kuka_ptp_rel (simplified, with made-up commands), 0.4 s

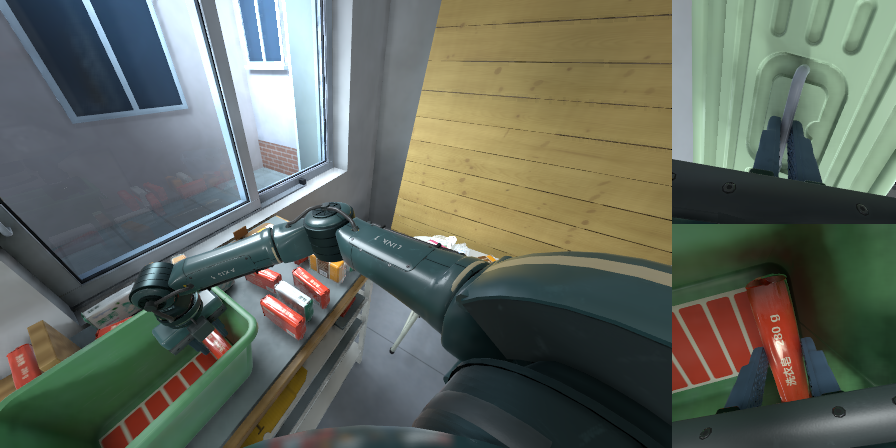R joints 78 2 -98 72 -102 84 53, 471 26 105, 2 -11 -99, 32 -94 11, 36. L joints 135 99 -118 112 -98 96 -57, 365 500 300, 23 9 -97, -92 -32 -24, 9. Torso joints 485. Base. Camera 101 -50 610, 66 -47 -58, -58 -82 0

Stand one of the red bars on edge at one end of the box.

R: PTP_REL {A1 -0.92, A2 -0.27, A3 -0.56, A4 -0.86, A5 -0.61, A6 -0.91, A7 -0.27}
R: GRIP(1.3)
L: GRIP(0.0)
